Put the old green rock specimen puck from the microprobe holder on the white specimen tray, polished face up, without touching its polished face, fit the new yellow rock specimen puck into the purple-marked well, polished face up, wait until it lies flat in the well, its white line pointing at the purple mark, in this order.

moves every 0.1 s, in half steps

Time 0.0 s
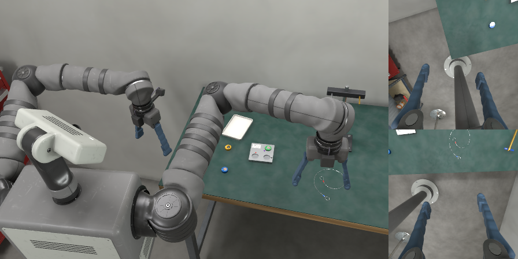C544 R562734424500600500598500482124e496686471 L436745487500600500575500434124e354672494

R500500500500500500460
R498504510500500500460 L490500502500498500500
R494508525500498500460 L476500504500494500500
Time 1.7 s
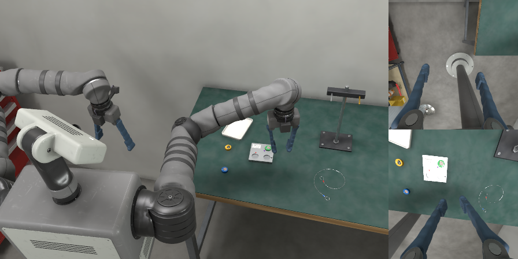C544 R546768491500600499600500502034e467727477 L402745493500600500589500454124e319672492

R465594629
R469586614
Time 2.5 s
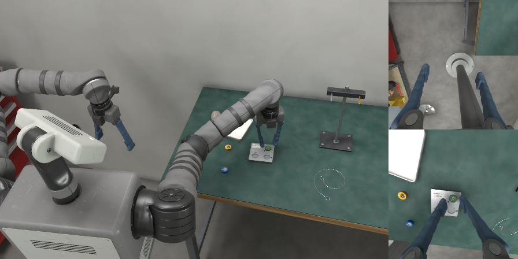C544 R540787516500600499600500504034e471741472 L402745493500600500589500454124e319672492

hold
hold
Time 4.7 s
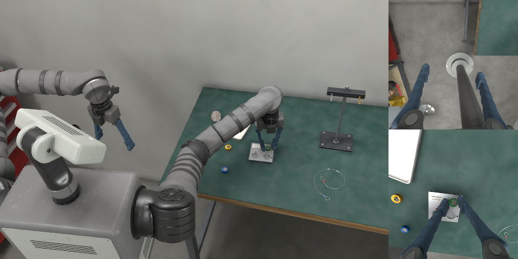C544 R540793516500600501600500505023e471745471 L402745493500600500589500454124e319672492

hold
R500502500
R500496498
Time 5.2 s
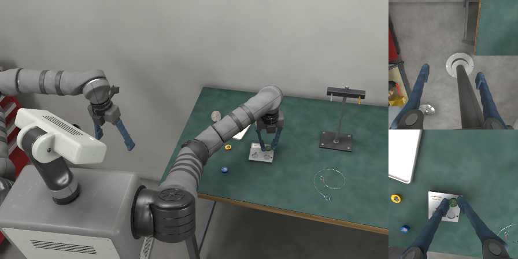C544 R540793515500600501600500505023e471744471 L402745493500600500589500454124e319672492

R493460507
R481458521
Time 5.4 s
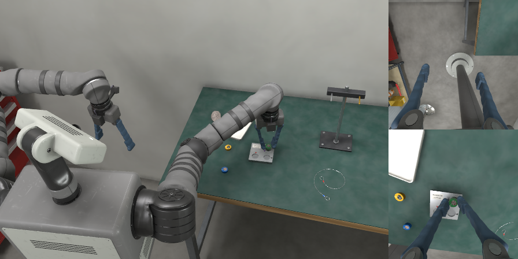C544 R539790516500600501600500504023e471742472 L402745493500600500589500454124e319672492

R458464541
R433472567
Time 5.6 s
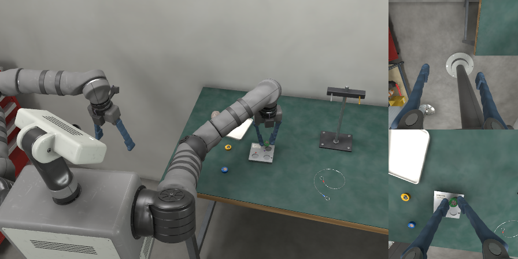C544 R537786518500600501600500504023e470740473 L402745493500600500589500454124e319672492

R410482589
R395490605500502500500
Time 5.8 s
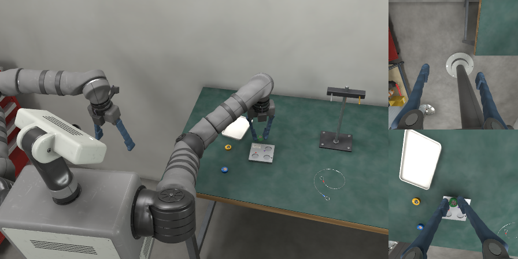C544 R531785525500600500600500504023e468738474 L402745493500600500589500454124e319672492

R393500607
R400514598
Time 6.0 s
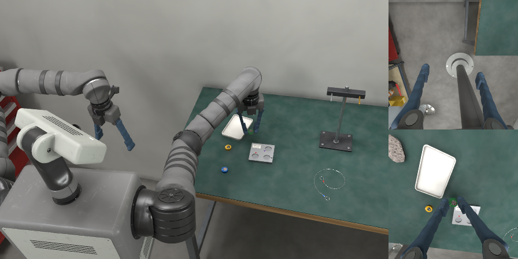C544 R522784534500600500600500504023e466736475 L402745493500600500589500454124e319672492

R419528579
R442538557
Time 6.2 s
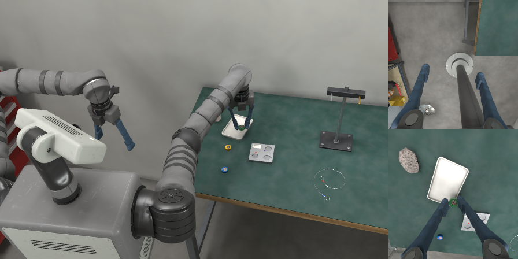C544 R514786541500600499600500504023e466734475 L402745493500600500589500454124e319672492

R465540536
R483538519
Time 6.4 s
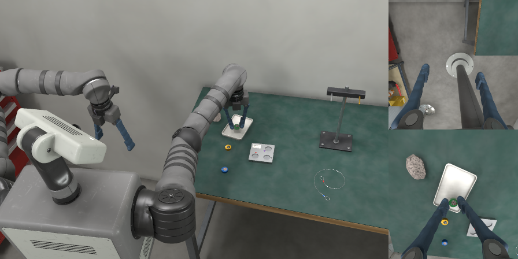C544 R511789545500600500600500504023e467734475 L402745493500600500589500454124e319672492

R493530507
R498522502
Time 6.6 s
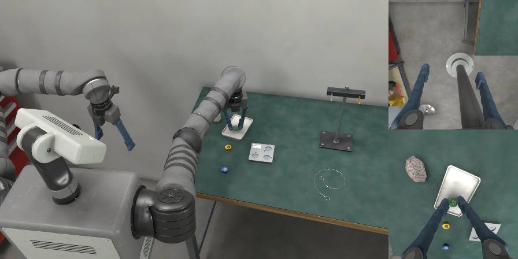C544 R510792546500600500600500504023e467735475 L402745493500600500589500454124e319672492

R500512500
R500506500
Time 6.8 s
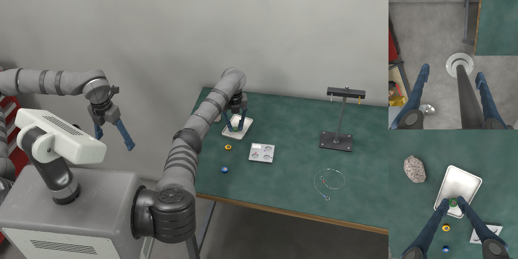C544 R510793546500600501600500504023e467735475 L402745493500600500589500454124e319672492

hold
hold
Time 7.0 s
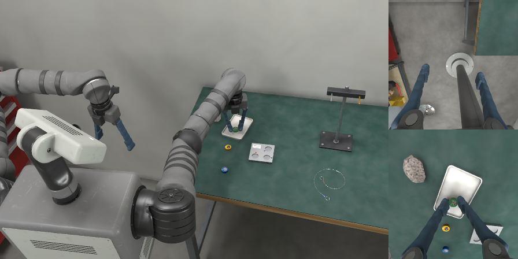C544 R510794546500600501600500503023e467736475 L402745493500600500589500454124e319672492

hold
R500500500500500500511
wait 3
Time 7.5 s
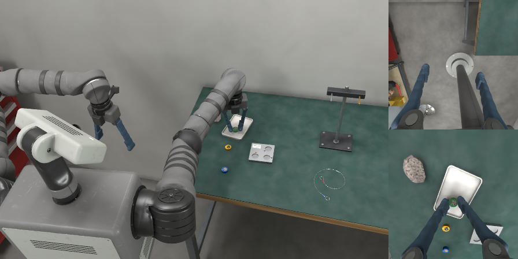C544 R510794546500600501600500503023e467736475 L402745493500600500589500454124e319672492

hold
hold
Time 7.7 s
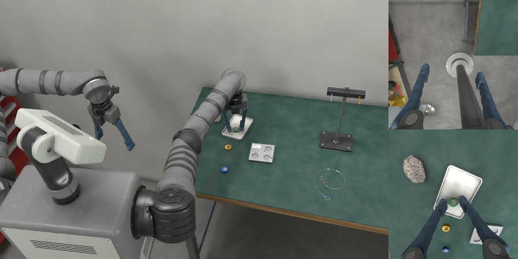C544 R510794546500600501600500503034e467736475 L402745493500600500589500454124e319672492

R500496500
R500490500
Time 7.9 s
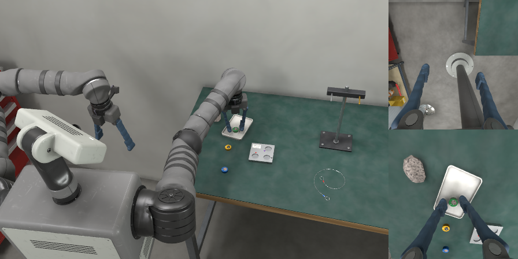C544 R510793546500600501600500503034e467736475 L402745493500600500589500454124e319672492

R500480500
R500470500
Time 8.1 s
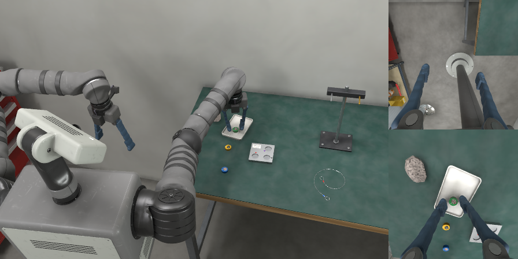C544 R510792546500600501600500503034e467735475 L402745493500600500589500454124e319672492

R495462483494502499500
R486458450486502500500
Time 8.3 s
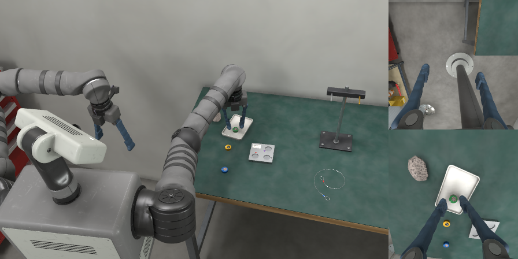C544 R510789545500600499600500503034e466734475 L402745493500600500589500454124e319672492

R472466409474504500500
R459482375460504500500
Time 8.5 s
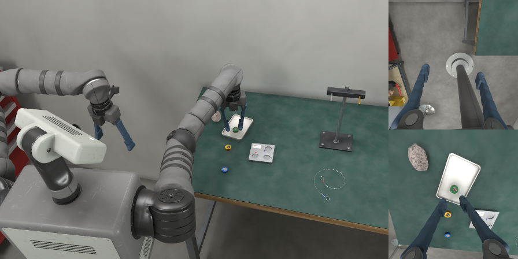C544 R507786537500600493600500502034e462735475 L402745493500600500589500454124e319672492

R454500372455506499500
R461516393460504500500
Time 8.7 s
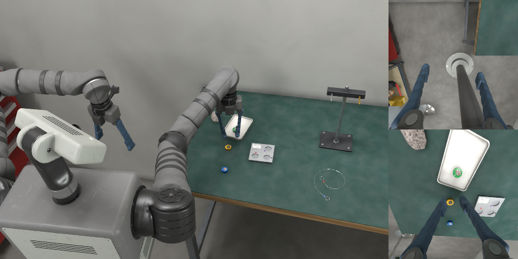C544 R503786527500598481600500500034e455736474 L402745493500600500589500454124e319672492

R473524427472504500500
R486526460
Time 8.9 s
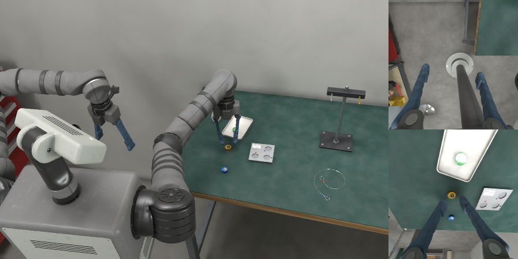C544 R501788521499597474600501499034e451737474 L402745493500600500589500454124e319672492

R493520483490500500500
R499512494
